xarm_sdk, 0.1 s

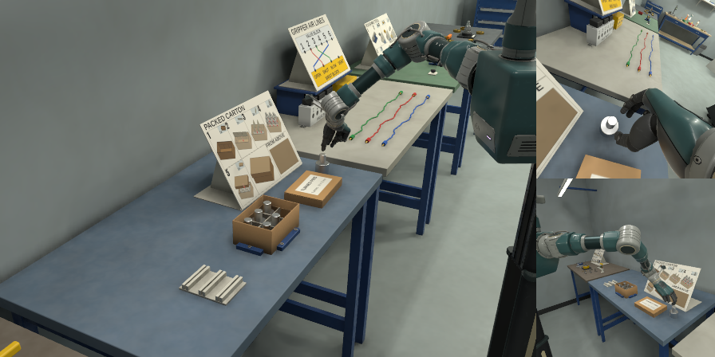R 378 -632 114, 24 -15 -96, -56 -83 -1, 36, tips 15 21 124, 23 72 126, 6 72 125, -10 41 66, -22 39 59. Base. Camera 635 1235 878, -2 -90 -43, -100 2 0
arm.set_servo_cartesian([378.3, -632.4, 113.7, -179.7, -16.6, -33.9])
arm.set_gripper_position(317)
arm.move_thumb(14.8, 21.3, 124.1)
arm.move_index(23.0, 72.4, 125.7)
arm.move_middle(6.3, 71.9, 124.9)
arm.move_ring(-10.3, 40.5, 66.1)
arm.move_little(-21.8, 39.4, 59.4)
base.move(0.0, 0.0, 0.0)

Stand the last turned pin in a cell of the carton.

arm.set_servo_cartesian([383.5, -650.0, 103.4, -179.8, -17.0, -33.9])
arm.set_gripper_position(318)
arm.move_thumb(14.9, 21.2, 124.1)
arm.move_middle(6.3, 71.7, 124.8)
arm.move_ring(-10.4, 40.6, 65.5)
arm.move_little(-21.5, 39.5, 59.5)
